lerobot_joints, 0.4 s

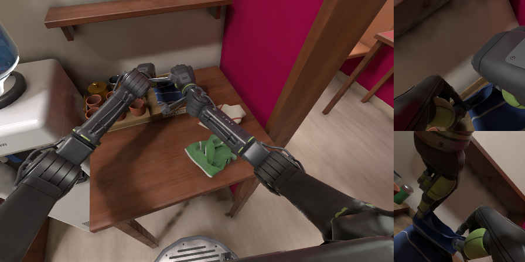R joints 43 6 -42 68 -34 -26 57, 720 -17 82, 76 9 -65, 62 24 75, 0, tips 16 40 124, 17 54 125, 7 45 62, -11 43 56, -22 42 51. L joints 55 13 -51 70 6 -54 52, 711 71 75, 41 -7 -91, -91 -2 -41, 0, tips 15 -41 123, 17 -55 125, 6 -45 63, -10 -43 56, -22 -42 51. Torso joints 375. Base. Head -8 52. Camera 98 -10 536, 61 -9 -79, -14 -99 0
{"right_j1.pos": 42.7, "right_j2.pos": 5.6, "right_j3.pos": -42.3, "right_j4.pos": 67.5, "right_j5.pos": -33.7, "right_j6.pos": -26.4, "right_j7.pos": 56.5, "right_grip.pos": 0, "right_thumb_x.pos": 15.8, "right_thumb_y.pos": 40.0, "right_thumb_z.pos": 123.6, "right_index_x.pos": 17.0, "right_index_y.pos": 53.7, "right_index_z.pos": 124.7, "right_middle_x.pos": 6.5, "right_middle_y.pos": 45.1, "right_middle_z.pos": 62.5, "right_ring_x.pos": -10.5, "right_ring_y.pos": 43.4, "right_ring_z.pos": 55.6, "right_little_x.pos": -22.2, "right_little_y.pos": 41.7, "right_little_z.pos": 50.6, "left_j1.pos": 55.3, "left_j2.pos": 12.9, "left_j3.pos": -51.2, "left_j4.pos": 70.1, "left_j5.pos": 5.9, "left_j6.pos": -54.3, "left_j7.pos": 52.1, "left_grip.pos": 0, "left_thumb_x.pos": 15.0, "left_thumb_y.pos": -41.0, "left_thumb_z.pos": 123.4, "left_index_x.pos": 16.6, "left_index_y.pos": -54.5, "left_index_z.pos": 124.5, "left_middle_x.pos": 6.4, "left_middle_y.pos": -45.1, "left_middle_z.pos": 62.9, "left_ring_x.pos": -10.1, "left_ring_y.pos": -42.8, "left_ring_z.pos": 56.3, "left_little_x.pos": -21.9, "left_little_y.pos": -42.1, "left_little_z.pos": 51.3, "t1.pos": 374.6, "forward.pos": 0.0, "left.pos": 0.0, "turn_left.pos": 0.0, "pan.pos": -8.0, "tilt.pos": 52.0}

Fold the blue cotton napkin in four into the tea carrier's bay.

{"right_j1.pos": 40.1, "right_j2.pos": 6.3, "right_j3.pos": -42.4, "right_j4.pos": 70.0, "right_j5.pos": -34.7, "right_j6.pos": -27.8, "right_j7.pos": 56.1, "right_grip.pos": 0, "right_thumb_x.pos": 16.9, "right_thumb_y.pos": 51.6, "right_thumb_z.pos": 119.5, "right_index_x.pos": 18.8, "right_index_y.pos": 41.8, "right_index_z.pos": 119.8, "right_middle_x.pos": 6.5, "right_middle_y.pos": 45.1, "right_middle_z.pos": 62.4, "right_ring_x.pos": -10.8, "right_ring_y.pos": 43.7, "right_ring_z.pos": 55.4, "right_little_x.pos": -21.7, "right_little_y.pos": 42.3, "right_little_z.pos": 51.3, "left_j1.pos": 53.0, "left_j2.pos": 13.2, "left_j3.pos": -51.5, "left_j4.pos": 72.2, "left_j5.pos": 4.7, "left_j6.pos": -55.3, "left_j7.pos": 53.2, "left_grip.pos": 0, "left_thumb_x.pos": 16.4, "left_thumb_y.pos": -52.5, "left_thumb_z.pos": 119.6, "left_index_x.pos": 17.8, "left_index_y.pos": -44.0, "left_index_z.pos": 120.3, "left_middle_x.pos": 6.4, "left_middle_y.pos": -45.0, "left_middle_z.pos": 62.7, "left_ring_x.pos": -10.6, "left_ring_y.pos": -42.2, "left_ring_z.pos": 57.0, "left_little_x.pos": -21.6, "left_little_y.pos": -42.1, "left_little_z.pos": 51.2, "t1.pos": 374.6, "forward.pos": -0.1, "left.pos": 0.1, "turn_left.pos": 0.0, "pan.pos": -8.1, "tilt.pos": 52.0}
